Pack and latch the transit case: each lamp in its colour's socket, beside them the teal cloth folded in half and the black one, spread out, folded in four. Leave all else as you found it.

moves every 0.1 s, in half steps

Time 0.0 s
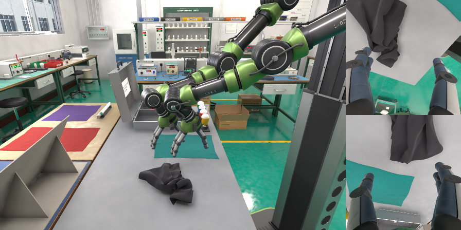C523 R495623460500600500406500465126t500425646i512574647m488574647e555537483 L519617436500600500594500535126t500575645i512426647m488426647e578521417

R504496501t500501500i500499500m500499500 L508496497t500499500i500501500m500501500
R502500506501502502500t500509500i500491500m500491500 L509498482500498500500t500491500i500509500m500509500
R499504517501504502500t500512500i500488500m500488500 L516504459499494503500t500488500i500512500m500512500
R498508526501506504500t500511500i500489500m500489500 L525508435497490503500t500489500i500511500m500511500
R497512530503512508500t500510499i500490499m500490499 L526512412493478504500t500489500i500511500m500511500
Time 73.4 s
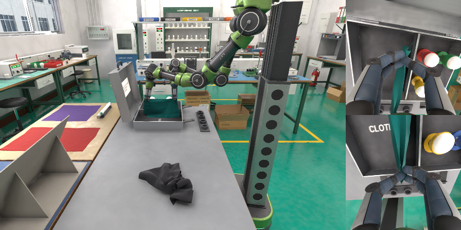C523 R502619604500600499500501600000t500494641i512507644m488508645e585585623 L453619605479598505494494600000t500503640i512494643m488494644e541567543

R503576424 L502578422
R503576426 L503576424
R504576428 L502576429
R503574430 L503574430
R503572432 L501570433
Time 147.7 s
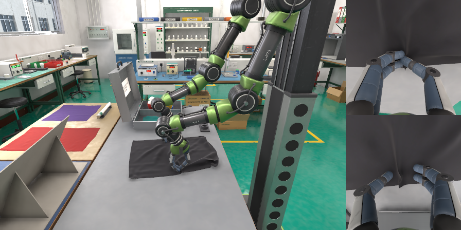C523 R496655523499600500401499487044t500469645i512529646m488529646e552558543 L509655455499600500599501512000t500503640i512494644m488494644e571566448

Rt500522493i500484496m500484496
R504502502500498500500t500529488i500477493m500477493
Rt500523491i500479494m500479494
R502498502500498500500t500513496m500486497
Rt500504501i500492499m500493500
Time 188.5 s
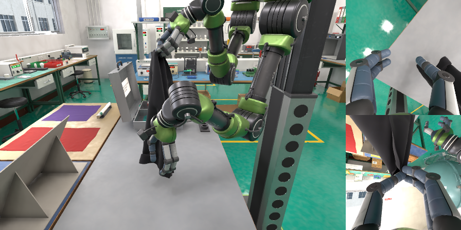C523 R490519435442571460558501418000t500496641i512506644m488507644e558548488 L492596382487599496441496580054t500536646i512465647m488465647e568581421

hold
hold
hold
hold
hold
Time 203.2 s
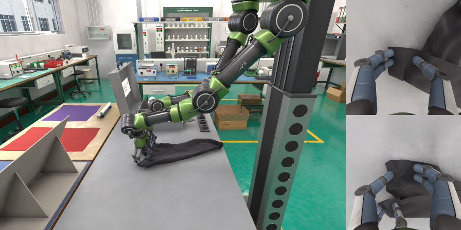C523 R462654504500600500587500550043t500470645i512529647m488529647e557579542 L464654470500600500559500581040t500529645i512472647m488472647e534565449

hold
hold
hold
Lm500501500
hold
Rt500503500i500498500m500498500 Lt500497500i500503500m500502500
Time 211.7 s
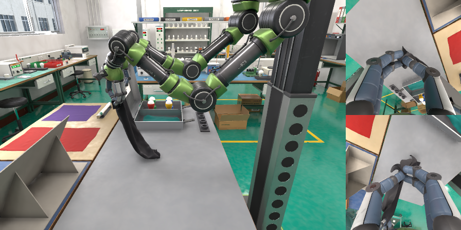C523 R433565506500600500585500553000t500495641i512508644m488506644e522550535 L442565448500600500418500558000t500506643i512492646m488493645e528559441

R426348501 L428348501498468502500
R426348501 L426348501498468502500
R426348501 L426348501498470500500
R432356502 L430356501500472502500
R452394502 L452394500500480502500
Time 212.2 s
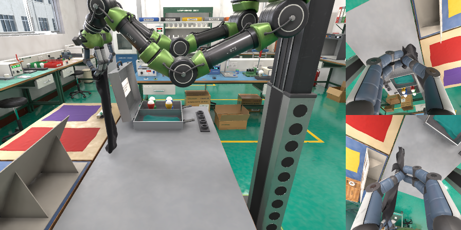C523 R417535505501600500585500553000t500495641i512508644m488506644e507520533 L427536448500600500408501539000t500506643i512492646m488493645e510534443

R476440503 L476440499500488502500
hold
hold
L502498502
hold
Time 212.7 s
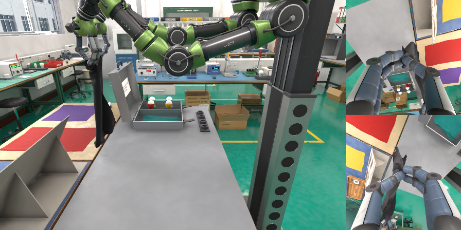C523 R414528506500600500585500553000t500495641i512508644m488506644e505511533 L423528448500600500406500534000t500506643i512492646m488493645e507527443

hold
hold
hold
hold
hold
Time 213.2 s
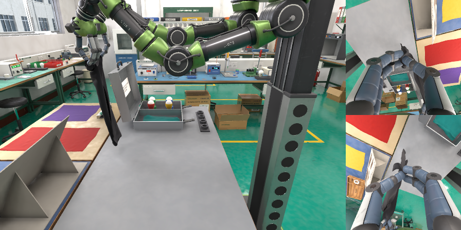C523 R414528506500600500585500553000t500495641i512508644m488506644e505511533 L423528448500600500406500534000t500506643i512492646m488493645e507527443

hold
hold
hold
R504498503
hold
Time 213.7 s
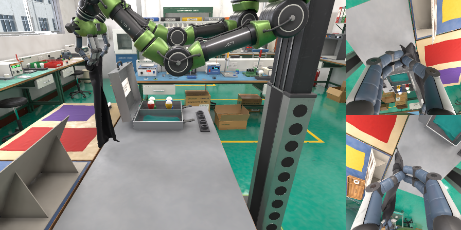C523 R414528506500600500585500553000t500495641i512508644m488506644e505511533 L423528448500600500406500534000t500506643i512492646m488493645e507527443

hold
hold
hold
hold
hold
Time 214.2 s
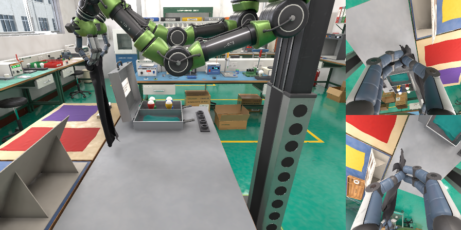C523 R414528506500600500585500553000t500495641i512508644m488506644e505511533 L423528448500600500406500534000t500506643i512492646m488493645e507527443

hold
hold
hold
hold
hold
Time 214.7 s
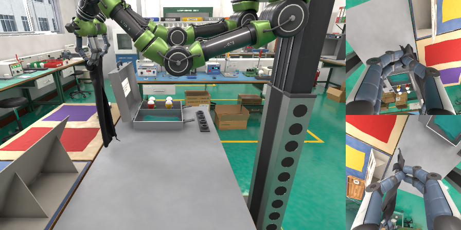C523 R414528506500600500585500553000t500495641i512508644m488506644e505511533 L423528448500600500406500534000t500506643i512492646m488493645e507527443

hold
hold
hold
hold
hold
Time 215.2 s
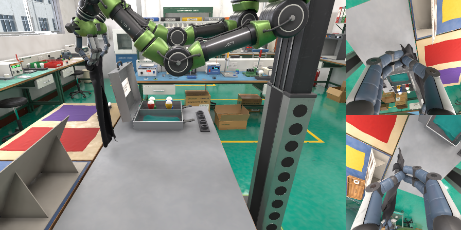C523 R414528506500600500585500553000t500495641i512508644m488506644e505511533 L423528448500600500406500534000t500506643i512492646m488493645e507527443

hold
hold
hold
hold
hold
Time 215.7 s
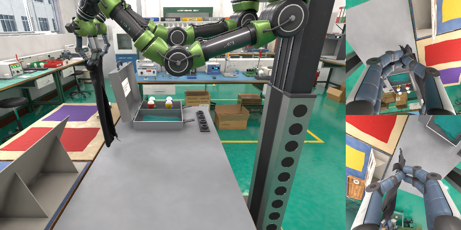C523 R414528506500600500585500553000t500495641i512508644m488506644e505511533 L423528448500600500406500534000t500506643i512492646m488493645e507527443

hold
hold
hold
hold
hold
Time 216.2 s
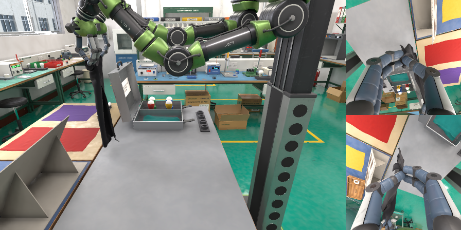C523 R414528506500600500585500553000t500495641i512508644m488506644e505511533 L423528448500600500406500534000t500506643i512492646m488493645e507527443

hold
hold
hold
hold
hold
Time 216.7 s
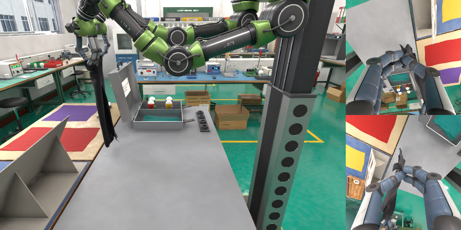C523 R414528506500600500585500553000t500495641i512508644m488506644e505511533 L423528448500600500406500534000t500506643i512492646m488493645e507527443

hold
hold
hold
hold
hold
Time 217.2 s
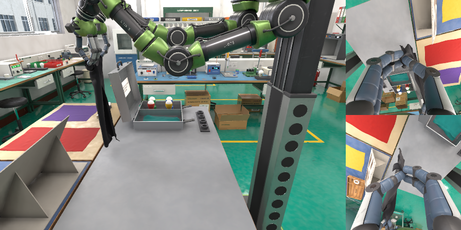C523 R414528506500600500585500553000t500495641i512508644m488506644e505511533 L423528448500600500406500534000t500506643i512492646m488493645e507527443

hold
hold
hold
hold
hold
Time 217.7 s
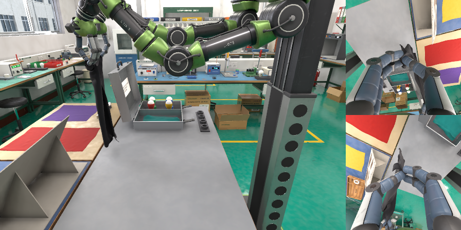C523 R414528506500600500585500553000t500495641i512508644m488506644e505511533 L423528448500600500406500534000t500506643i512492646m488493645e507527443

hold
hold
hold
hold
hold
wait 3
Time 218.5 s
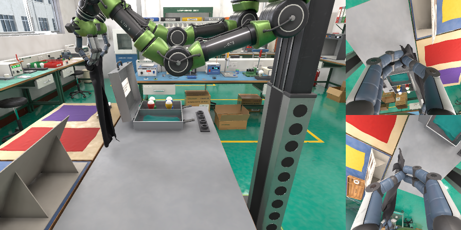C523 R414528506500600500585500553000t500495641i512508644m488506644e505511533 L423528448500600500406500534000t500506643i512492646m488493645e507527443

hold
hold
hold
hold
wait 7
L502498502500526500500
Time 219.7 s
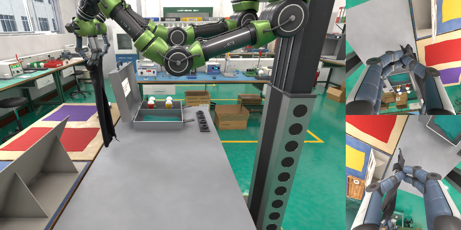C523 R414528506500600500585500553000t500495641i512508644m488506644e505511533 L423528448500600500406500534000t500506643i512492646m488493645e507527443

L504498501500552500500
L504498500500574500500
L504496500500582500500
L502496502500586500500
L502498502500586500500
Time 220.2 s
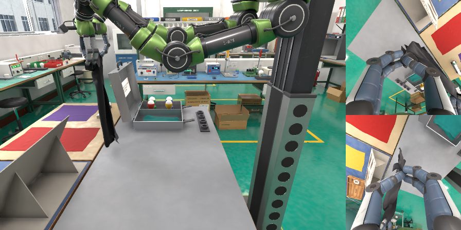C523 R414528506500600500585500553000t500495641i512508644m488506644e505511533 L423528448500600499435501576000t500506643i512492646m488493645e506523440

L504498501502586500500
L504498502502584502500
L506496503502572516500
L508496503502558534500
L510498501504546546500
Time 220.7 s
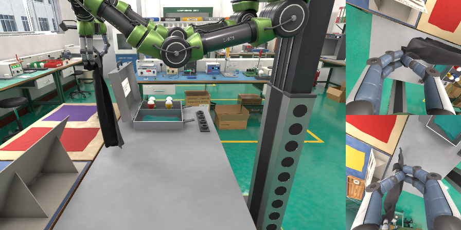C523 R414528506500600500585500553000t500495641i512508644m488506644e505511533 L423528448489599501481497598000t500506643i512492646m488493645e505519437

R506498501 L510500499504542552500
L510500501497540555500
L510500503489540558500
L510500503481540561500
L508502503475538561500
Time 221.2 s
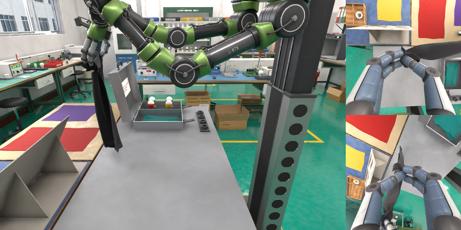C523 R414528506500600500585500553000t500495641i512508644m488506644e505511533 L424528448452588504511501599000t500506643i512492646m488493645e512536435

L508502503469536558500
L508502503462536555500
L508502503458534553500
L506502503454534552500
L506502503453532546500
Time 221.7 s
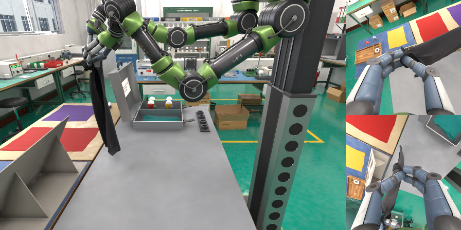C523 R414528506500600500585500553000t500495641i512508644m488506644e505511533 L424529448423564499528535590000t500505643i512492646m488493645e520549437

L506502503453528540500
L506502503452526534500
L504502501450524532500
L504500501445526529500
L504502501439528528500
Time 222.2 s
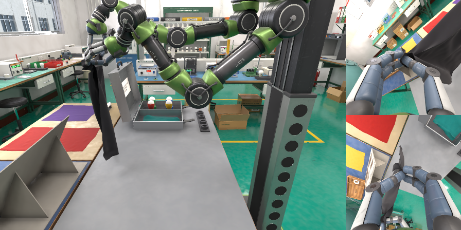C523 R414528506500600500585500553000t500495641i512508644m488506644e505511533 L424529448410543497530569565000t500505643i512492646m488494645e526557441

L504500501434530524500
L504502501430530523500
L504500501422532520500
L504500501415534516500
L504498501418534508500
